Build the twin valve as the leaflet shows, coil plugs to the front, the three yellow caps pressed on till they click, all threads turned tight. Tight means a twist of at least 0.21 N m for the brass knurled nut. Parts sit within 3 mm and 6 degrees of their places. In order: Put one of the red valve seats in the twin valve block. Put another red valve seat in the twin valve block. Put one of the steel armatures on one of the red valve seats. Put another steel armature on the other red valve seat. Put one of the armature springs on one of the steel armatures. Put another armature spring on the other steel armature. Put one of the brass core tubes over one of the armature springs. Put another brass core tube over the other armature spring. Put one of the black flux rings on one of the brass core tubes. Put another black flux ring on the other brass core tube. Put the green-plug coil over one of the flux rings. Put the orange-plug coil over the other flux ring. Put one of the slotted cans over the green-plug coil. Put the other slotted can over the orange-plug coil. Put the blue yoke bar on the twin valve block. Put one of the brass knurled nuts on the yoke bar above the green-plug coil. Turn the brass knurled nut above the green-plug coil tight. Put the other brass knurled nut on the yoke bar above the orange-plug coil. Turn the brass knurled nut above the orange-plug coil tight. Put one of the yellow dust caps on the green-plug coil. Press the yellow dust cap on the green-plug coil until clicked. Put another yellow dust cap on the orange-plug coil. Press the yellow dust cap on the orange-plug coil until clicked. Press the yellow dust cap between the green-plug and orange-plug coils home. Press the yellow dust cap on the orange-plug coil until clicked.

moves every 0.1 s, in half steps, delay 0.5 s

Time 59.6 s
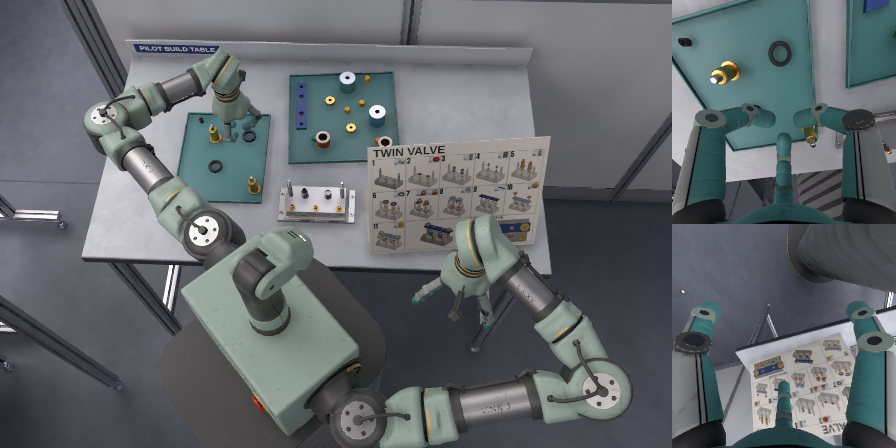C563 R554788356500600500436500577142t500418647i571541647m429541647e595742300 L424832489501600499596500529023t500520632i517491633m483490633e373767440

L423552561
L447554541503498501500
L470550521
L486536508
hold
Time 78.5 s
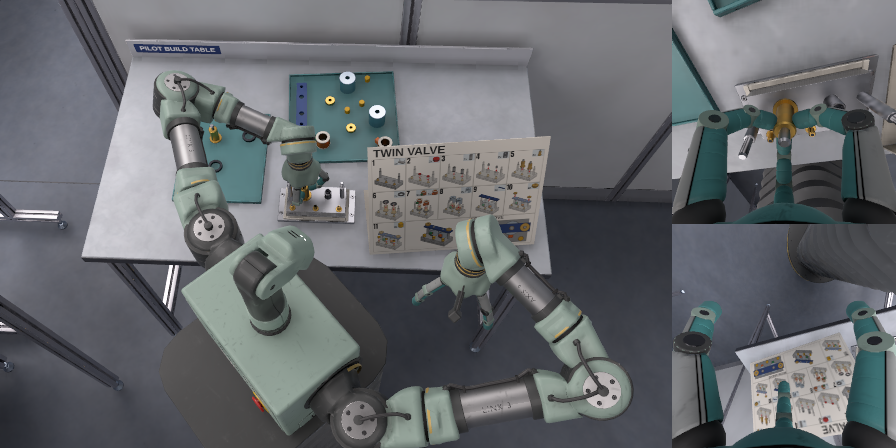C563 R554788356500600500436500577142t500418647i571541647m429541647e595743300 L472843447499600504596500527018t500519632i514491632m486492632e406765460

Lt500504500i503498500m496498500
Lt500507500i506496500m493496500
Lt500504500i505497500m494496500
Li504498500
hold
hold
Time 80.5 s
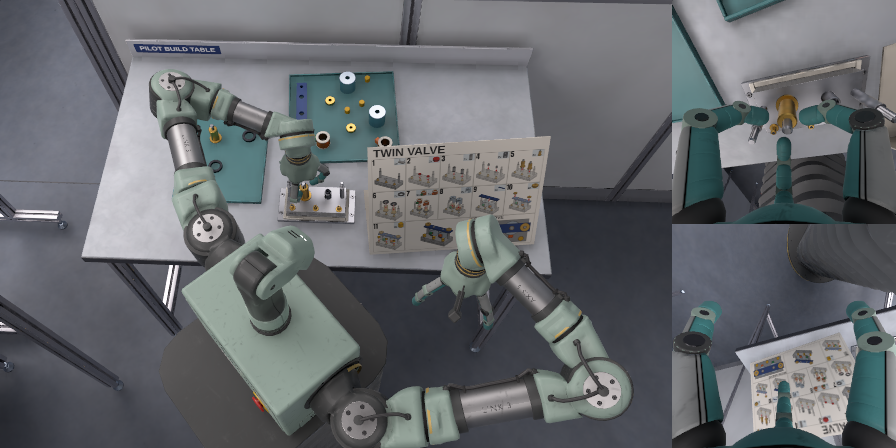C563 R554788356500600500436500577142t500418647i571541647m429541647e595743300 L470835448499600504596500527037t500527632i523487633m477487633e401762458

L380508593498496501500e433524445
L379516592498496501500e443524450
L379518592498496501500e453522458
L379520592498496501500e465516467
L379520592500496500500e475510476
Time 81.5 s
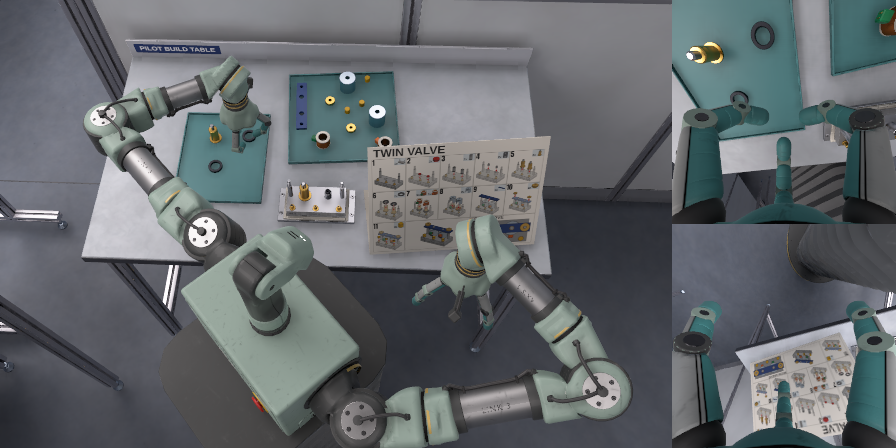C563 R554788356500600500436500577142t500418647i571541647m429541647e595743300 L430828480500600500595500531037t500527632i523487633m477487633e372768438

L459542527
L479538513
hold
L497512499
hold
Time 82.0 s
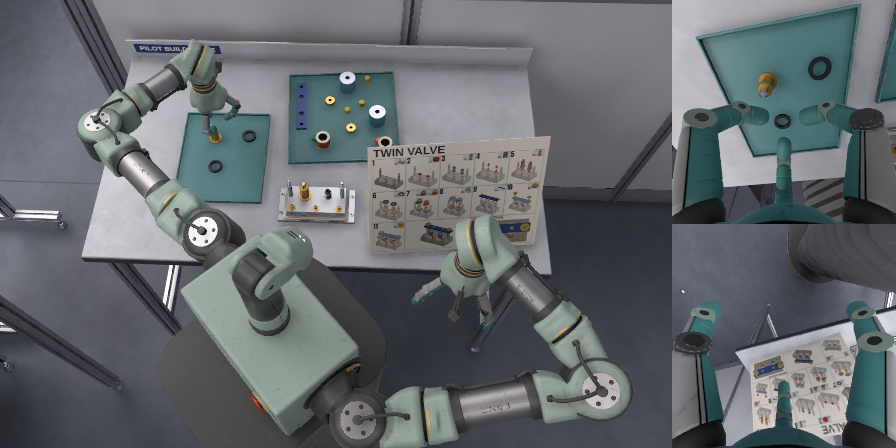C563 R554788356500600500436500577142t500418647i571541647m429541647e595743300 L412833495501600500595500533037t500527632i523487633m477487633e371768437

hold
hold
hold
hold
hold
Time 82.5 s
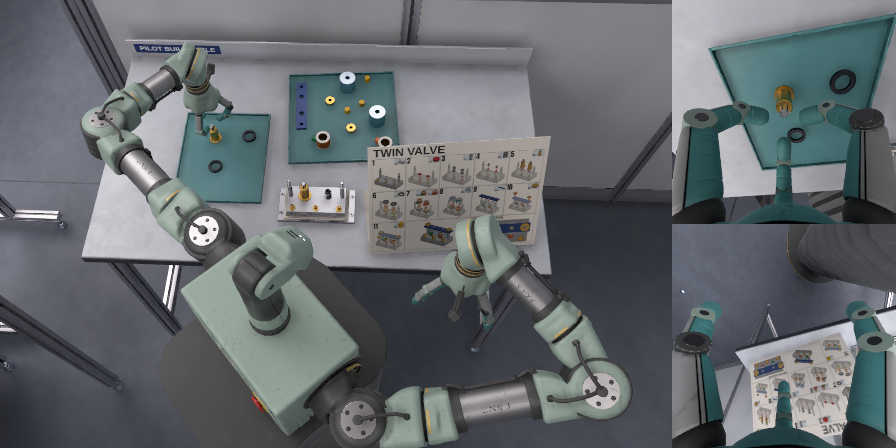C563 R554788356500600500436500577142t500418647i571541647m429541647e595743300 L407840499500600500594500533037t500527632i523487633m477487633e372768438

hold
L503496497
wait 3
L499496496
hold
L499498496
L499512496
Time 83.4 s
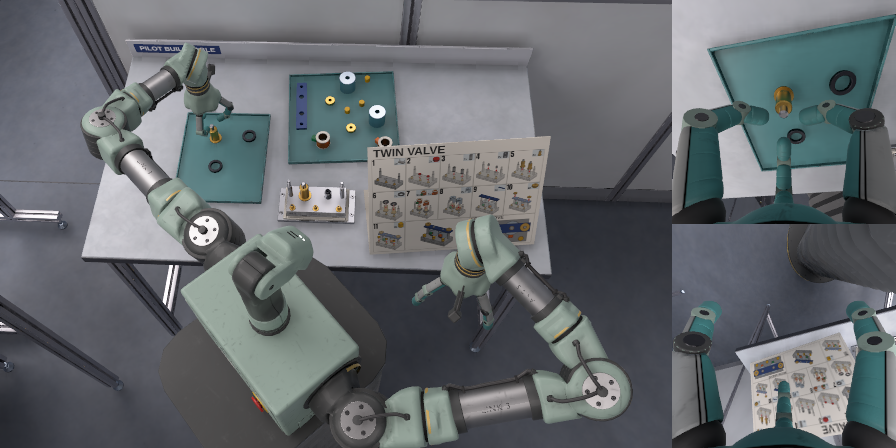C563 R554788356500600500436500577142t500418647i571541647m429541647e595743300 L407840499500600500594500533037t500527632i523487633m477487633e372768438

L499528496
L499546496
L499554498
L499552498
L499542496
L499526496
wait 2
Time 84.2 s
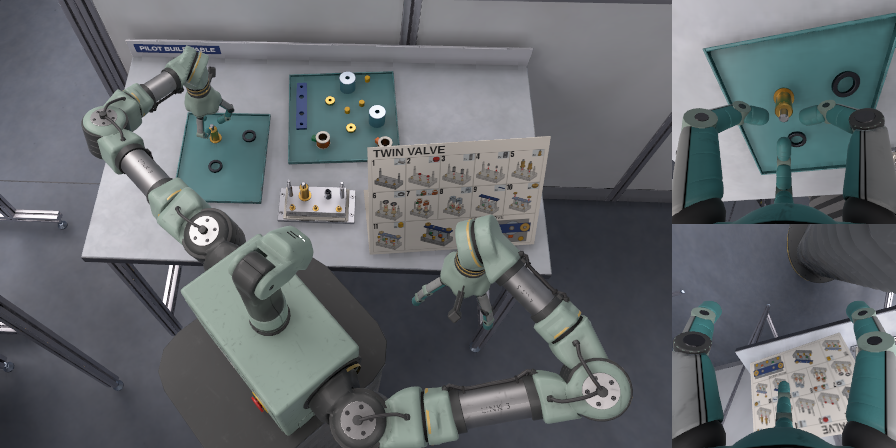C563 R554788356500600500436500577142t500418647i571541647m429541647e595743300 L407845498500600500594500533037t500527632i523487633m477487633e373768439

hold
hold
Lt500495500i496503500m504502500
Lt500494500
Li495503500m504503500
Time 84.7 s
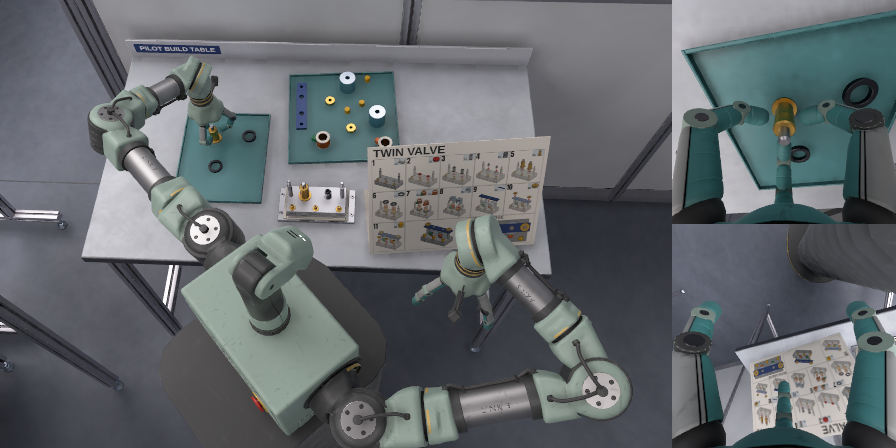C563 R554788356500600500436500577142t500418647i571541647m429541647e595743300 L407852498500600500594500533037t500527632i523487633m477487633e374768441

Lt500497500i495503500m504503500
Lt500498500i495503500m504503500
Lt500497500i495503500m504502500
Lt500499500i500500499m505502500
Lt500502500m505502500
Lt500498498i495503496m504502497
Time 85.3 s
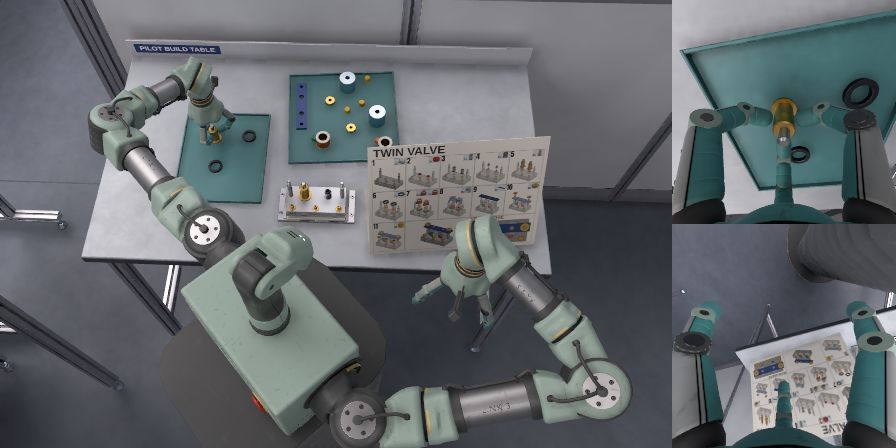C563 R554788356500600500436500577142t500418647i571541647m429541647e595743300 L407852498500600500594500533027t500521632i519489633m481489633e374768441

Lt500495497i490506495m505504495
L499494498t500494497i490506495m505503495
L501482497i492505496
L505468496
L519448488500496500500e495506493
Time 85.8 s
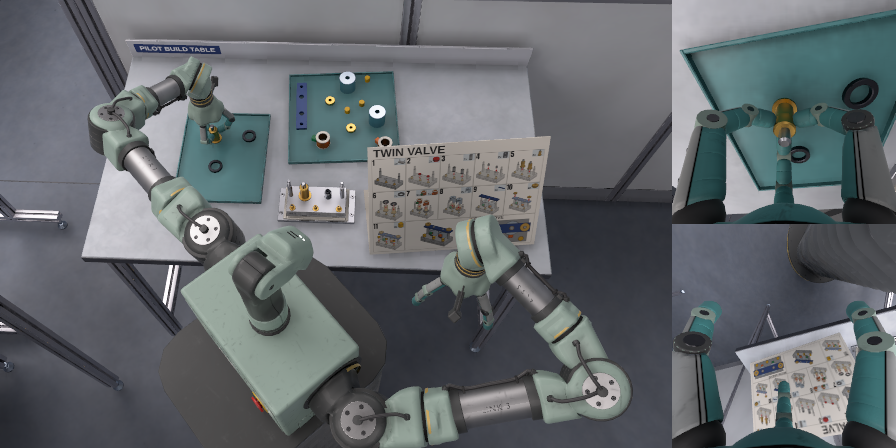C563 R554788356500600500436500577142t500418647i571541647m429541647e595743300 L407852498500600500594500533021t500521633i517490633m486492633e374768441

L539432478500492500500
L569428464500486500500t500494497i493506495
L594434449500480500500t500493496i492507494m507503495
L615446439500474500500t500492496i490507494m508504495
L627458434500470500500i490507493
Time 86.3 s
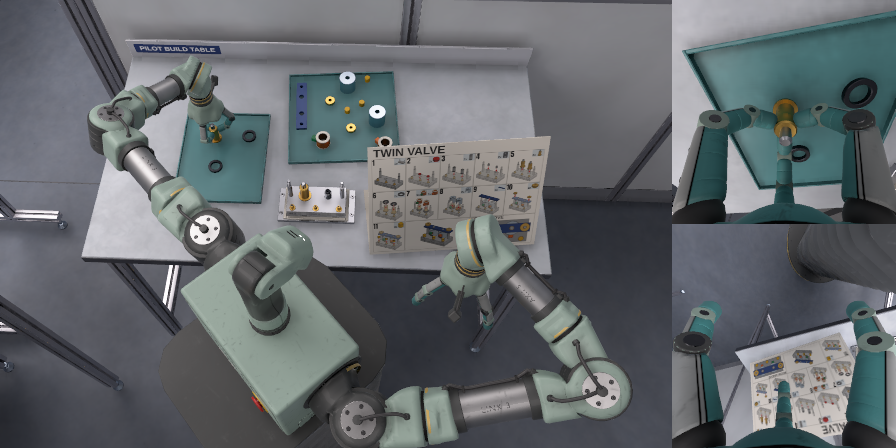C563 R554788356500600500436500577142t500418647i571541647m429541647e595743300 L407850498500600500594500533019t500520632i514491632m486493632e373768440

L630470431500464500500
L631476428500462500500i490508493
L629480424499456498500
L630480422499454498500
L629480420499448498500
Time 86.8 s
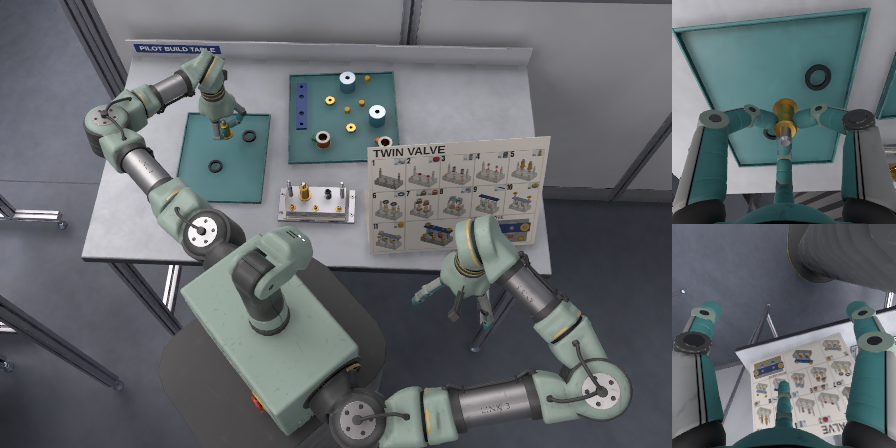C563 R554788356500600500436500577142t500418647i571541647m429541647e595743300 L422839491500600500590500543018t500519632i514492632m486493631e374767441

L629480418500444500500e585474552
L625480415500440500500e594470553
L625480413500438500500
L619478409499434498500
L615476406499434498500
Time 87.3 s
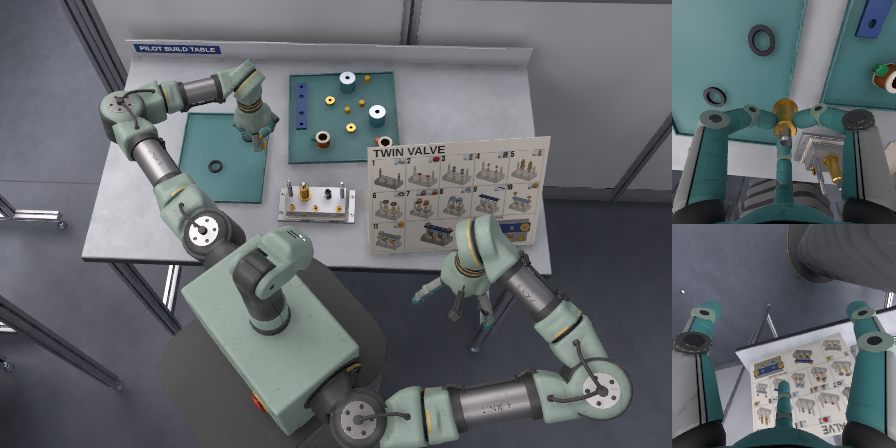C563 R554788356500600500436500577142t500418647i571541647m429541647e595743300 L446835478500600500576500565018t500519632i514492632m486493632e385764449

L605476406499436498500
L593478409500442500500
L576486420500452500500
L559496431500464500500
L537510453500476500500t500492495i491509493
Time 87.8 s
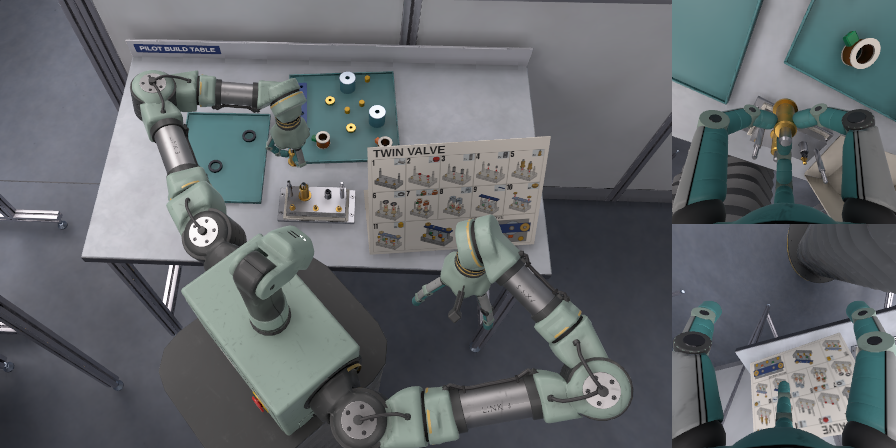C563 R554788356500600500436500577142t500418647i571541647m429541647e595743300 L470832463500600500546500589018t500519632i514492632m486493632e402759458

L519518471e537504507
L507516486
L501510493499498498500
hold
hold
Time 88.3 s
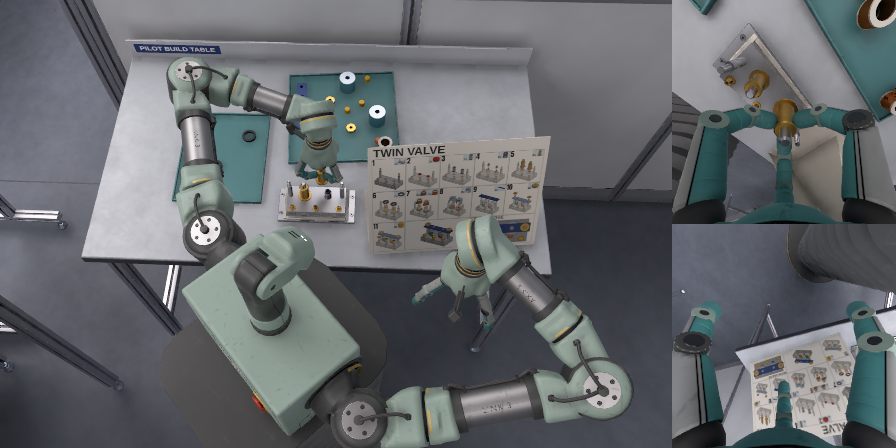C563 R554788356500600500436500577142t500418647i571541647m429541647e595743300 L485829448499600500515500599018t500519632i514492632m486493632e419758463

hold
hold
L499496498
hold
L498496501
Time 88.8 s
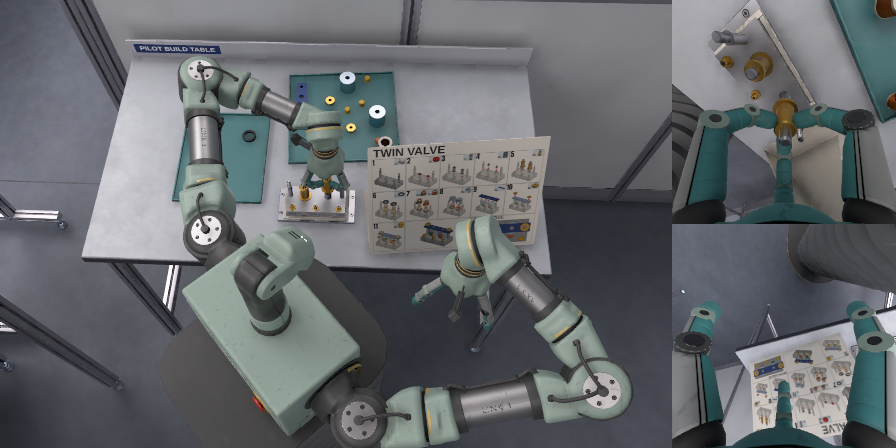C563 R554788356500600500436500577142t500418647i571541647m429541647e595743300 L487832446500600500511500599018t500519632i515492632m487493632e421759463

hold
hold
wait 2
L502510495501500502500
L503522492501500504500
L503528492m507505496
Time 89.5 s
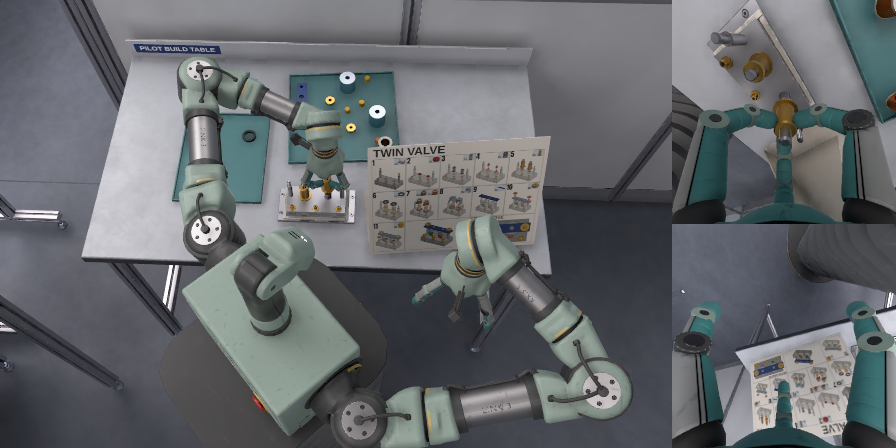C563 R554788356500600500436500577142t500418647i571541647m429541647e595743300 L487832446500600500511500599018t500519632i515492632m487493632e420759463

L501524493
L500518496
L499514496
L499516498
L499520498
L499526498
L499528496
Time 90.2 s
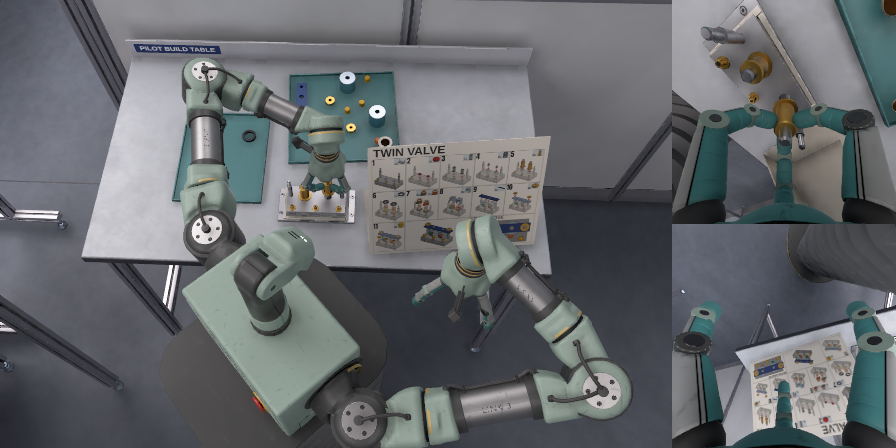C563 R554788356500600500436500577142t500418647i571541647m429541647e595743300 L488836446499600500511500599018t500519632i515492632m486493632e422760464

L499520496
hold
hold
hold
L499498498
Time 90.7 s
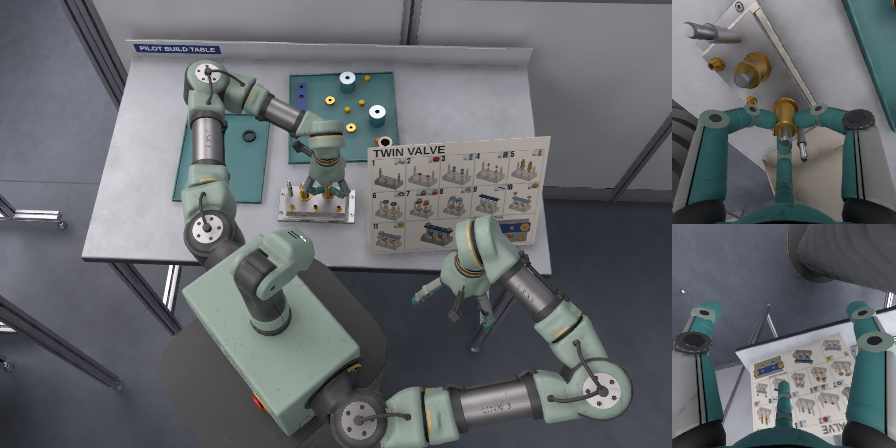C563 R554788356500600500436500577142t500418647i571541647m429541647e595743300 L487841446498600500511500599018t500519632i515492632m486493632e423763464

L499498498
Lt500496498i495505497m503502498
Lt500500501i499500500m501500500
Lt500501500i501499500m499499500
Lt500503500i502499500m498499500
Lt500504499i503499499m497498499
Lt500508501i508496500m491495500
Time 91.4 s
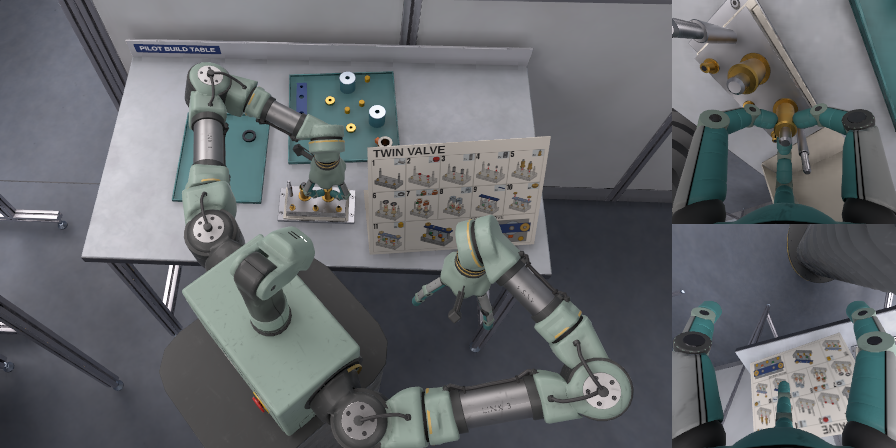C563 R554788356500600500436500577142t500418647i571541647m429541647e595743300 L487843446498600501511500599018t500519632i515492632m486493632e423764464

Lt500511501i512493500m488493500
Lt500507501m490494501
Lm494496501
hold
hold
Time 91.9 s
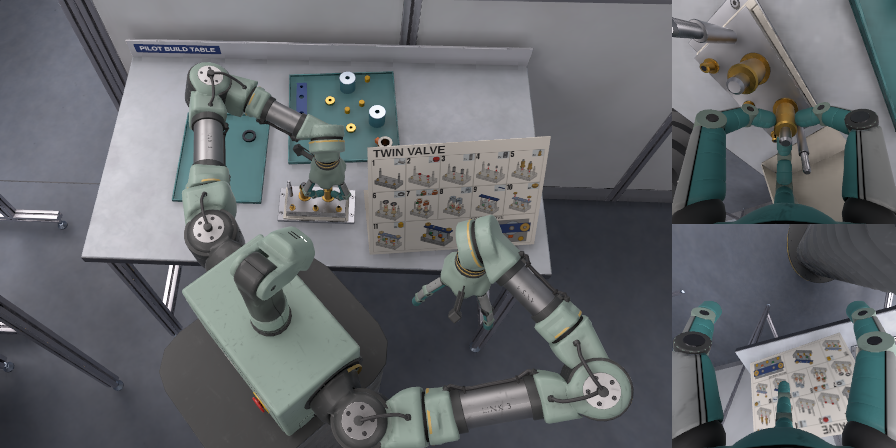C563 R554788356500600500436500577142t500418647i571541647m429541647e595743300 L487843446498600500511500599024t500523632i517491633m484492632e424764464

hold
L499490498
L499476498
L489452500
L476428505
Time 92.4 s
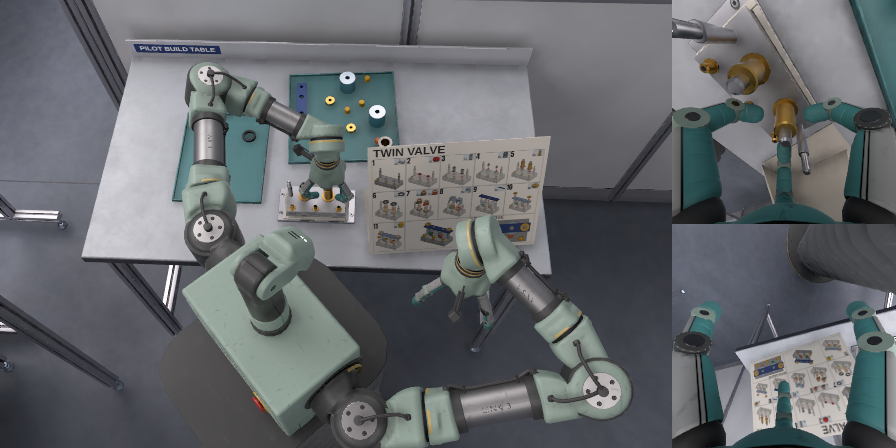C563 R554788356500600500436500577142t500418647i571541647m429541647e595743300 L487843446498600500511500599049t500532633i529484633m472484633e423764464

L448418516
L417422529500498500500
L386440539
L368464547
L356488549500496500500
L354504550
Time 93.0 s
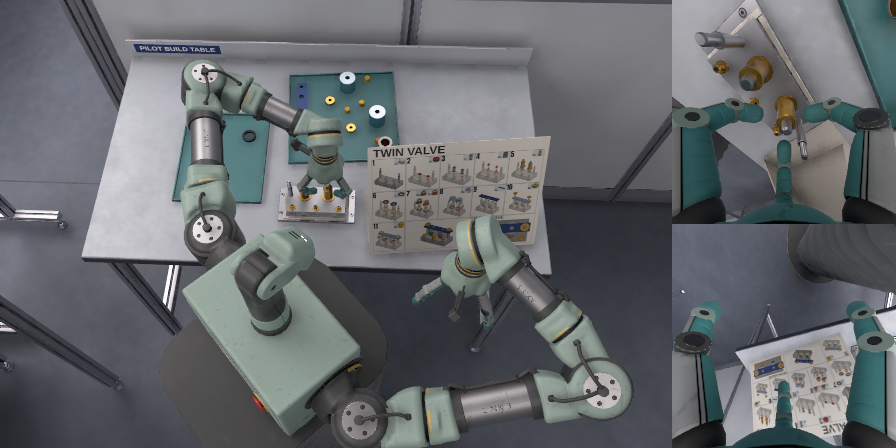C563 R554788356500600500436500577142t500418647i571541647m429541647e595743300 L485835447499600501511500599049t500532633i529484633m472484633e419760463

L354514550500496500500
L354518550500496500500
L354520550500496500500
L354522550500496500500e401538410
L354522550500496500500e414532414
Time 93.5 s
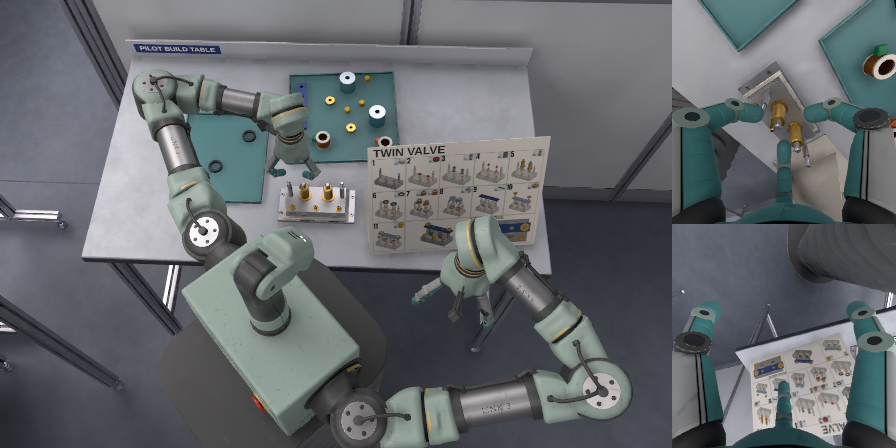C563 R554788356500600500436500577142t500418647i571541647m429541647e595743300 L462828455499600500509500600049t500532633i529484633m472484633e392762454

L354524550500496500500e426528418
L360534548e441520429
L372542545
L396554535503498501500
L424562524
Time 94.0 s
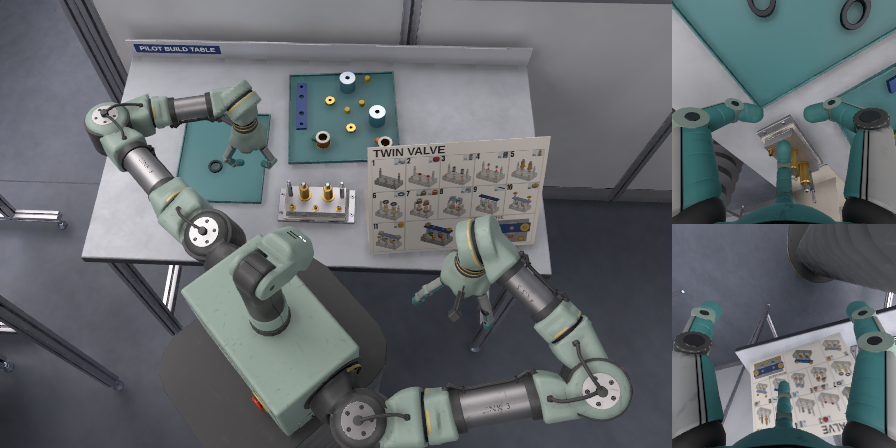C563 R554788356500600500436500577142t500418647i571541647m429541647e595743300 L435832465500600500507500600049t500532633i529484633m472484633e370769437

L452562515
L474552506
L490538502
hold
L499508498
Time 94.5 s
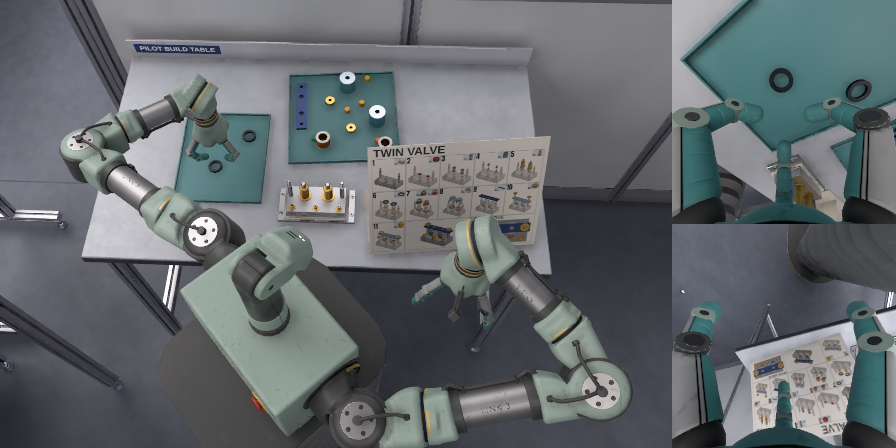C563 R554788356500600500436500577142t500418647i571541647m429541647e595743300 L412841474500600500505500600049t500532633i529484633m472484633e362772426

hold
hold
hold
L501510497e503510503
L503522497
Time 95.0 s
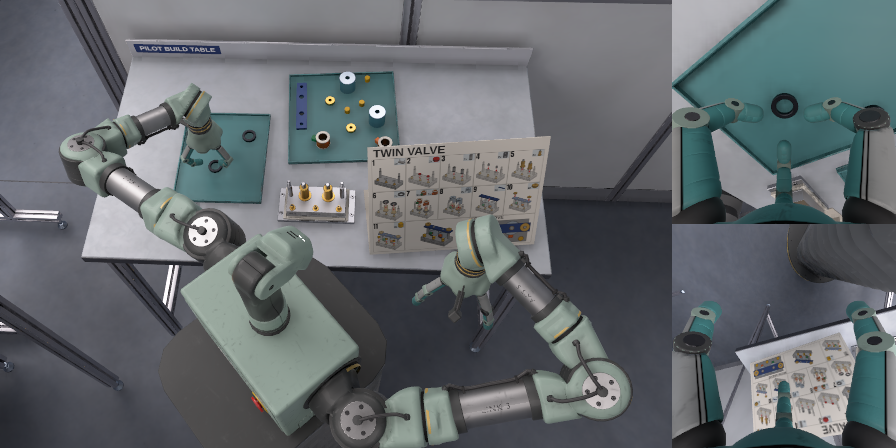C563 R554788356500600500436500577142t500418647i571541647m429541647e595743300 L409849475500600500505500600049t500532633i529484633m472484633e361773425

L503538497
L501544497
L501542497
L499534498
hold
hold
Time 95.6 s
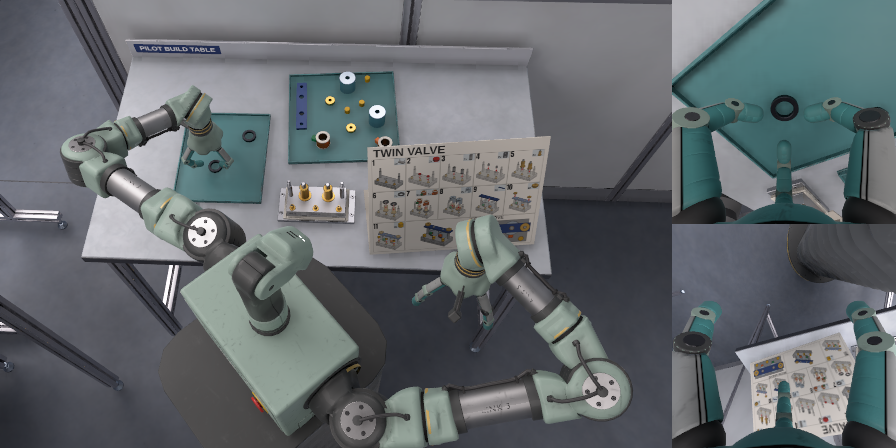C563 R554788356500600500436500577142t500418647i571541647m429541647e595743300 L409851475500600500505500600049t500532633i529484633m472484633e362774426

hold
hold
L500498496
hold
hold
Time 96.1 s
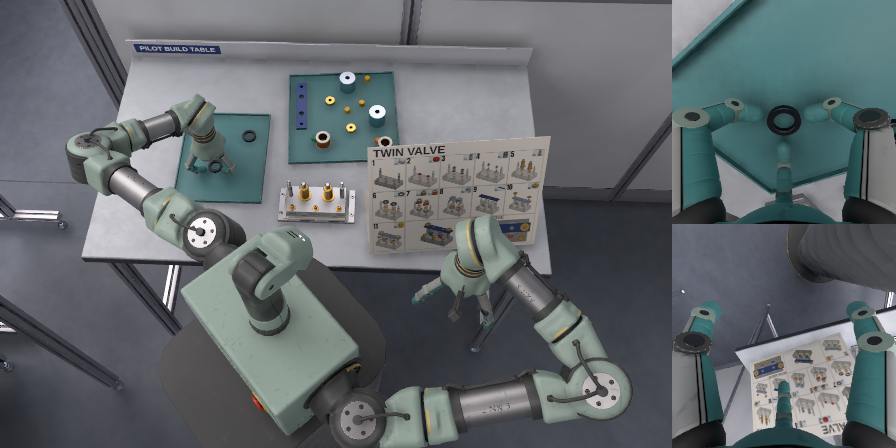C563 R554788356500600500436500577142t500418647i571541647m429541647e595743300 L409858475500600500505500600049t500532633i529484633m472484633e363775427

Lt500496499i496502500m503502499
L499496498i495503500m504502499
Lm504502500
Lt500496500i496503500m504502500
Lt500493500i496503500m504502500
Lt500494500i495502500m504503500
Lt500501500i495502500m504502500
Lt500501499i498501499m502501499
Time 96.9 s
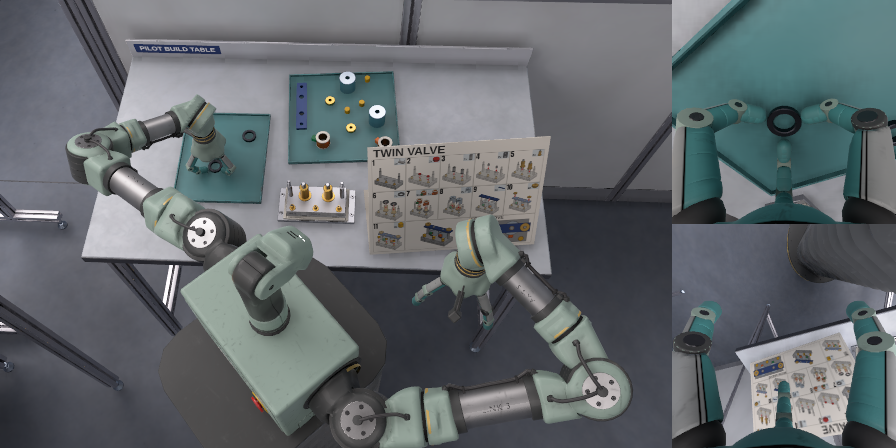C563 R554788356500600500436500577142t500418647i571541647m429541647e595743300 L409858475500600500505500600041t500528632i525486633m475486632e363775427

L499496496t500498498i496503497m505502497
L499486498i496502497
L503470497t500496498i494503497m506503497
L517446493t500495498
L534426488i493504497m507504497e502490506
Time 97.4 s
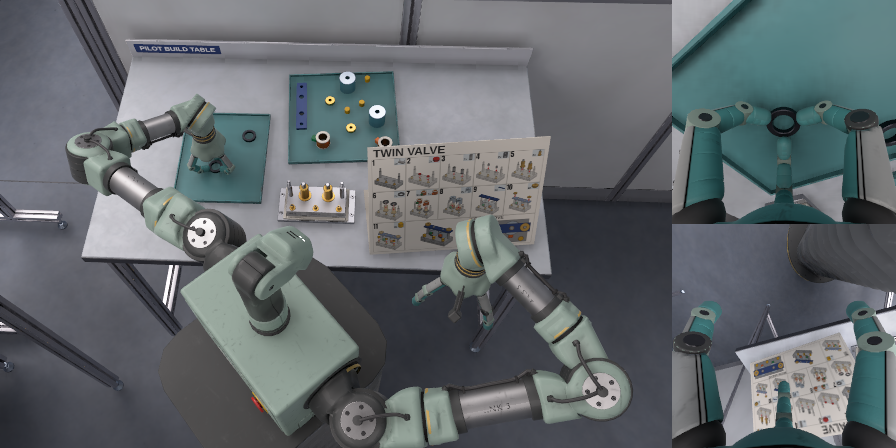C563 R554788356500600500436500577142t500418647i571541647m429541647e595743300 L409858475500600500505500600033t500525633i521488633m479488633e363775427

L563416481t500494498i493504496m508504496e512488519
L591414474t500494497i492505495m509505495e528488538
L614424467t500493496m510505494
L629434461i491506494m511505494
L634446457497498499500
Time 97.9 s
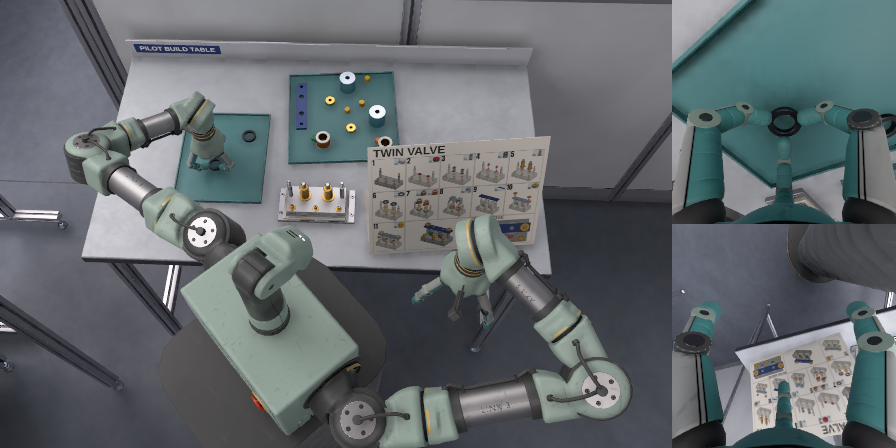C563 R554788356500600500436500577142t500418647i571541647m429541647e595743300 L411852475500600500505500600032t500524632i520488633m479488633e363774427

L636452452t500492496i490507494m512506493
L635458446t500491495i489508493m513506492
L634458442
L632458436
L628458431
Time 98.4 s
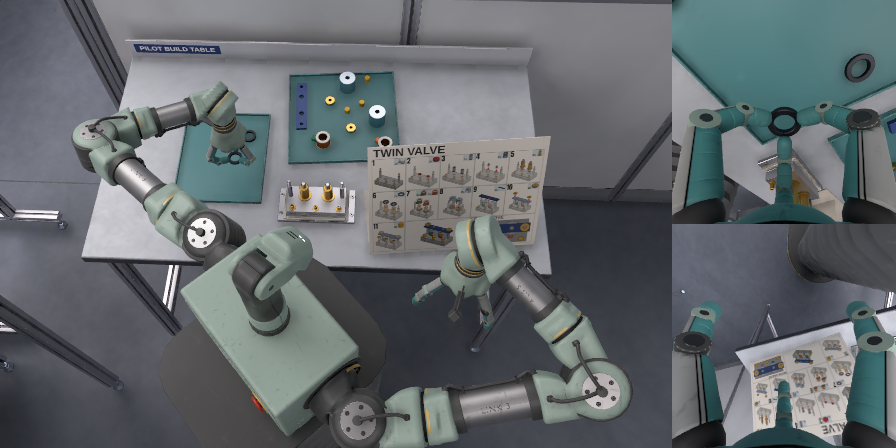C563 R554788356500600500436500577142t500418647i571541647m429541647e595743300 L431839469500600501505499600032t500524633i520488633m479488633e370770436

L617456427e610454564
L602460427e608454554
L581474433e588464542
L559490442
L535510458
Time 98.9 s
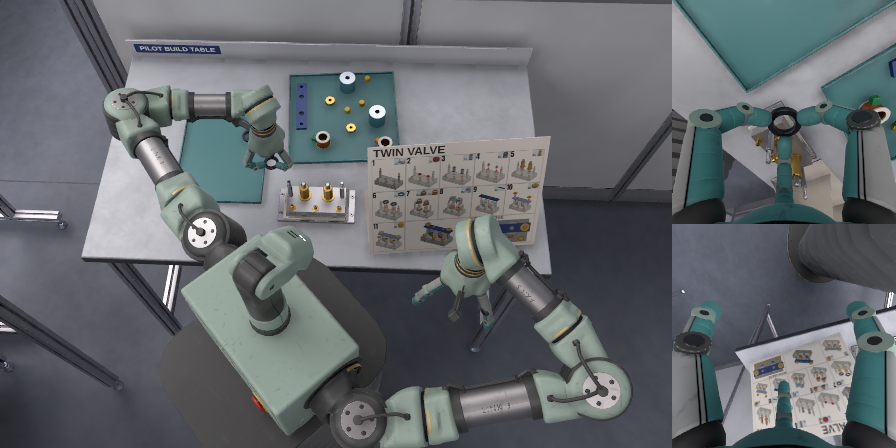C563 R554788356500600500436500577142t500418647i571541647m429541647e595743300 L456832459500600500504500600032t500524633i520488633m479488633e387763450

L518520475
L506518489
L502510495
hold
hold
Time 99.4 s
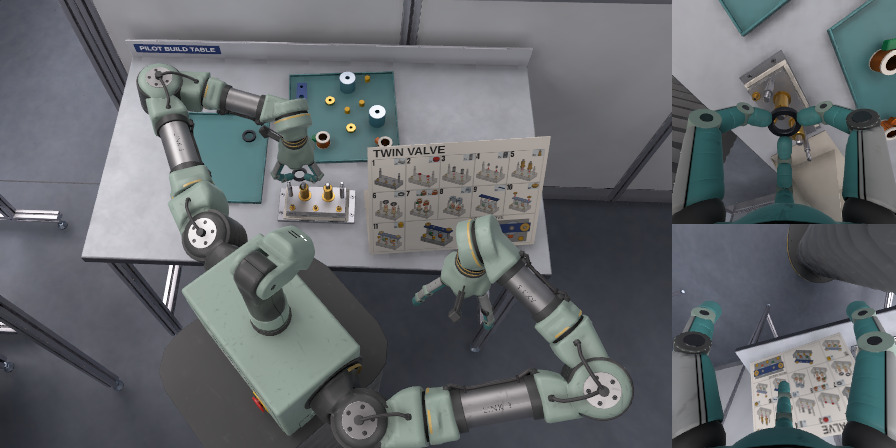C563 R554788356500600500436500577142t500418647i571541647m429541647e595743300 L471828448500600500504500600032t500524633i520488633m479488633e403757458

hold
L499512496502500499500
L497526497504500499500
L495538498
L497538497
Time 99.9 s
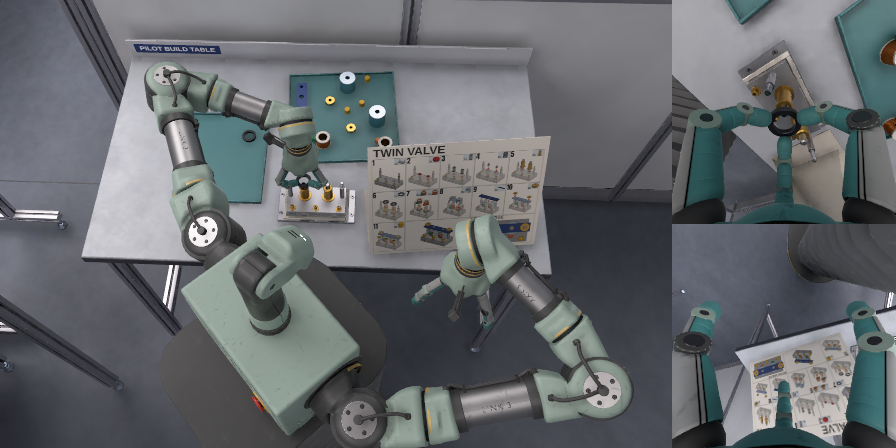C563 R554788356500600500436500577142t500418647i571541647m429541647e595743300 L472830447500600499504501600032t500524633i520488633m479488633e404758459

L497528499i490508493m514505492
L499520498
L499516498
L500518496
L499532496
L501544497
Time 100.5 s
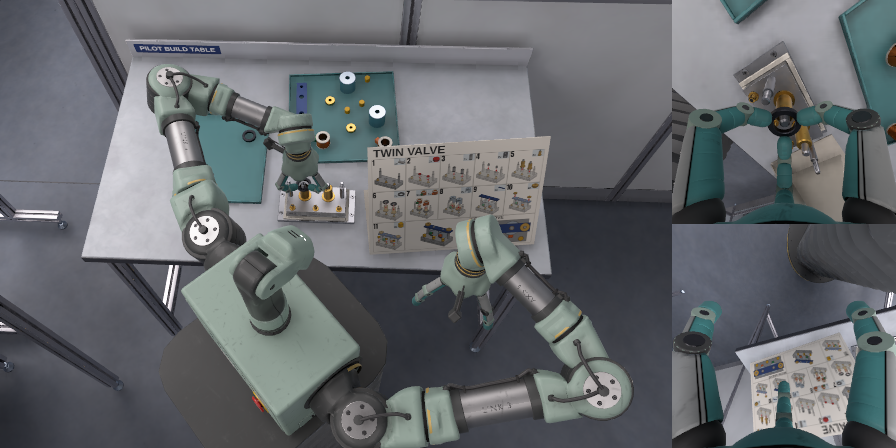C563 R554788356500600500436500577142t500418647i571541647m429541647e595743300 L472837447501600501504499600032t500524633i520488633m479488633e405760459

L499548498
L499544498
L499528498
hold
hold
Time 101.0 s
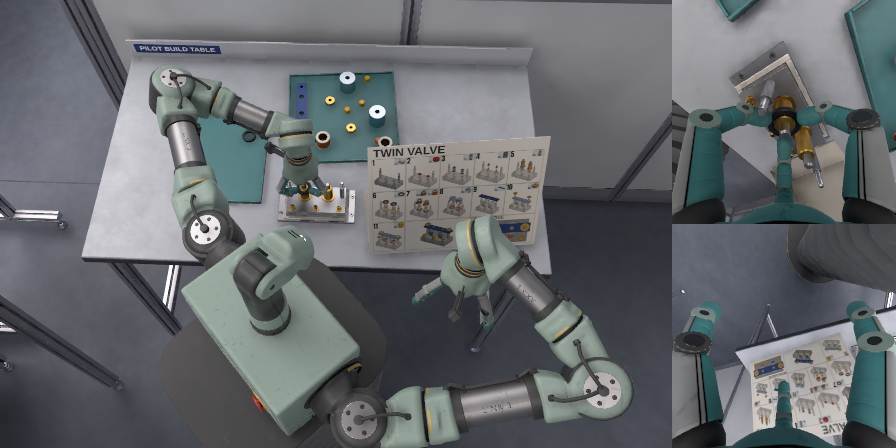C563 R554788356500600500436500577142t500418647i571541647m429541647e595743300 L472842447501600501504499600032t500524633i520488633m479488633e406762460

hold
L499498496
hold
Lt500493495i492506495m511504494
Lt500498499i497502499m504501499
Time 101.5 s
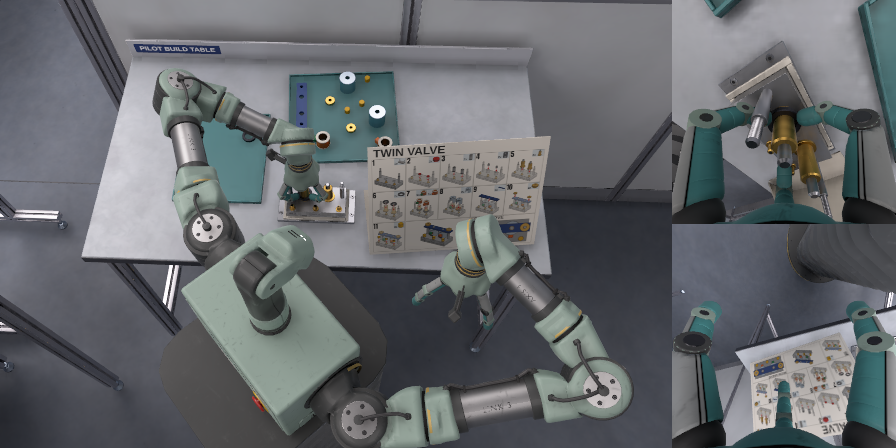C563 R554788356500600500436500577142t500418647i571541647m429541647e595743300 L472848447501600501504499600032t500524633i520488633m479488633e407764460

Lt500501500i501500500m499500500
L501496497t500503500i502499500m498499500
Lt500504500i503498500m496498500
Lt500507500i507496500m494496500
Lm495497500
hold
Lm498499500
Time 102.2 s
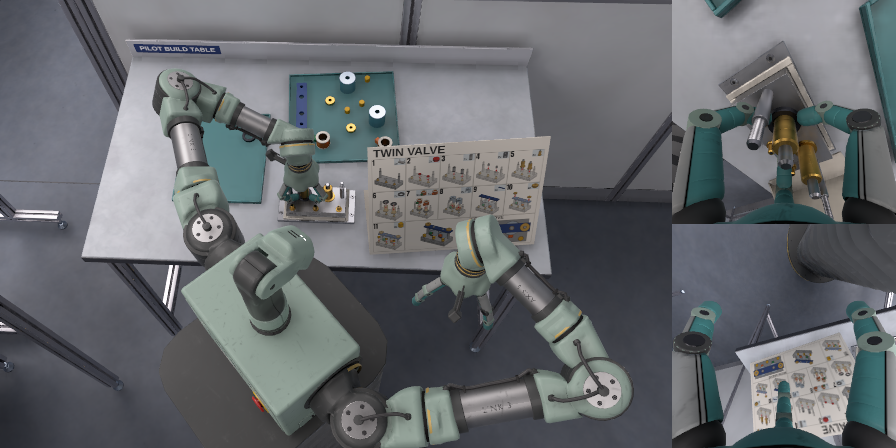C563 R554788356500600500436500577142t500418647i571541647m429541647e595743300 L472848447501600501504499600033t500525633i521488633m478488633e407764460

hold
L499496496i501500500
L499484496
L499468496
Re500502500 L499440498e493474499
L499414498
